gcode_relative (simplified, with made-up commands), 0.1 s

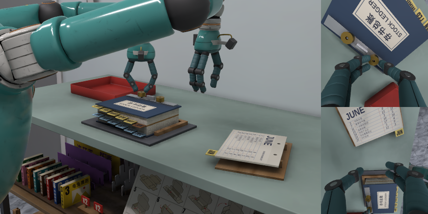R 512 -366 169, 0 0 -100, -100 -2 0, 50, tips 0 -34 146, 12 33 147, -12 33 147. L 546 -84 109, 0 1 -100, -65 76 1, 18, tips 0 18 146, 12 -17 147, -12 -17 146. Base. Camera -365 -964 406, 72 63 -28, 66 -75 1

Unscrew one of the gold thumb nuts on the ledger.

T1 G91 G1 X0.0 Y0.0 Z0.0 A0.0 B0.0 C0.0 S49.8
T2 G91 G1 X0.0 Y-0.2 Z-2.6 A0.0 B0.0 C0.0 S17.5
